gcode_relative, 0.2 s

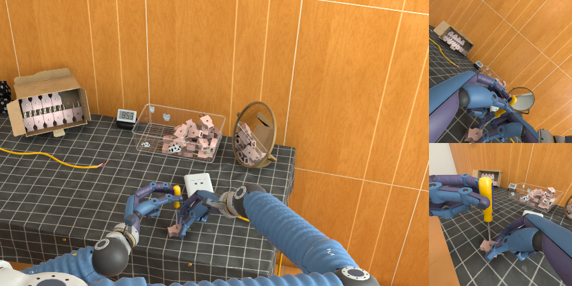R 677 -294 628, -31 56 -77, 88 47 -1, 15, tips 17 20 145, 15 61 142, 7 37 67, -9 32 59. L 665 -276 746, 67 -74 -1, -74 -67 -4, 13, tips 16 -27 145, 24 -55 142, 7 -55 142, -9 -29 61. Camera -521 -616 1936, 76 15 -64, 22 -97 3

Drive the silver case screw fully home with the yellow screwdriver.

T1 G91 G1 X0.0 Y0.0 Z0.0 A0.0 B0.0 C0.0 S0.0
T2 G91 G1 X0.2 Y-0.1 Z-1.5 A0.0 B0.0 C0.0 S0.1
